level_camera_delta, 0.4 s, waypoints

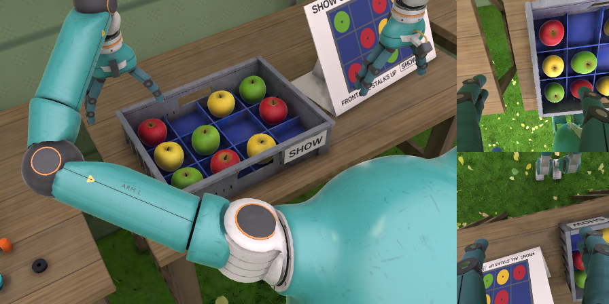R 312 622 796, 0 100 0, -94 0 -34, 126, tips 0 -75 146, 12 74 147, -12 74 147. L -254 623 744, 0 100 0, 94 0 34, 126, tips 0 75 145, 12 -74 147, -12 -74 147. Base. Camera 852, -4 72 69, 100 6 0

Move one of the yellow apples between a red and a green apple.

R500501500i500500500 L558517564502479497474t500484501i500519501m500519501 B500500500
